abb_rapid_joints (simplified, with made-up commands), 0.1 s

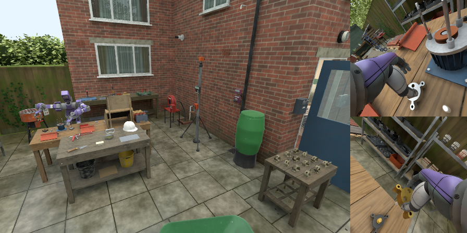R joints 158 71 -108 107 64 -109 96, 489 -438 1037, 2 -5 -100, 33 -94 6, 42, tips 15 17 125, 24 76 126, 6 72 126, -10 43 56. L joints 117 33 -96 104 52 -54 51, 566 4 843, 6 -3 -100, -84 54 -6, 59, tips 16 -8 125, 24 -83 126, 7 -82 125, -10 -42 57. Torso joints 335. Base. Camera 4045 544 2097, -85 40 -34, 42 91 1
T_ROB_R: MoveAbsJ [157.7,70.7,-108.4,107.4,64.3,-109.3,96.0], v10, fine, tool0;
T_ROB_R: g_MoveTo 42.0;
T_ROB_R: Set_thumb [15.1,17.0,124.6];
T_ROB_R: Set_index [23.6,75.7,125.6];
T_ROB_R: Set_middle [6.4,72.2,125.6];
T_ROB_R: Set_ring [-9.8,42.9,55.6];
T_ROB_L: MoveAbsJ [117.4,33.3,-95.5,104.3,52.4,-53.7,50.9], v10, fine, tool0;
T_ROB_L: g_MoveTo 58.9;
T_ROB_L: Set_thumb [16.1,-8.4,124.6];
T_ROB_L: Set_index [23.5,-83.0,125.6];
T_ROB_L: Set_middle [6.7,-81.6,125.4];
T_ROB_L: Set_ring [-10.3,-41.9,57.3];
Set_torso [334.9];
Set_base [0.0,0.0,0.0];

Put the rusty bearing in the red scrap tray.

T_ROB_R: MoveAbsJ [157.8,70.7,-108.2,107.4,64.4,-109.5,95.9], v20, fine, tool0;
T_ROB_R: g_MoveTo 26.6;
T_ROB_R: Set_thumb [15.7,40.0,119.6];
T_ROB_R: Set_index [21.8,64.4,123.5];
T_ROB_R: Set_middle [6.4,60.4,121.6];
T_ROB_R: Set_ring [-9.8,42.9,55.5];
T_ROB_L: MoveAbsJ [121.3,29.6,-92.4,105.9,56.3,-60.0,53.0], v400, fine, tool0;
T_ROB_L: g_MoveTo 64.0;
T_ROB_L: Set_thumb [15.2,-6.9,124.5];
T_ROB_L: Set_index [23.5,-86.2,125.4];
T_ROB_L: Set_middle [6.7,-86.1,125.3];
T_ROB_L: Set_ring [-10.3,-39.9,63.9];
Set_base [-0.1,0.1,0.0];
